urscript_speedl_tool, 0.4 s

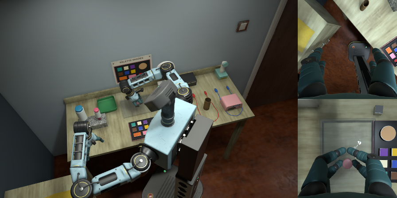R -143 1352 1071, 37 92 10, 24 1 -97, 1, tips 19 -10 128, 19 7 127, -19 18 131, -19 -18 131. L -386 1192 621, 0 100 0, 52 0 85, 112, tips 19 66 131, 19 -66 131, -19 -66 131, -19 66 131. Base. Camera 1440, -4 78 63, 100 5 0

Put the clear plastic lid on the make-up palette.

speedl(in_tool([0.022, 0.197, 0.008, 0.00, 0.00, 0.01]), a=5) # right
rq_move(255) # right
set_thumb([0.000, 0.000, 0.000]) # right
set_index([0.000, 0.000, 0.000]) # right
set_middle([0.000, 0.000, 0.000]) # right
set_ring([0.000, 0.000, 0.000]) # right
speedl(in_tool([0.000, 0.000, 0.000, 0.00, 0.00, 0.00]), a=5) # left
rq_move(0) # left
set_thumb([0.000, 0.000, 0.000]) # left
set_index([0.000, 0.000, 0.000]) # left
set_middle([0.000, 0.000, 0.000]) # left
set_ring([0.000, 0.000, 0.000]) # left
set_base([0.000, 0.000, 0.000])
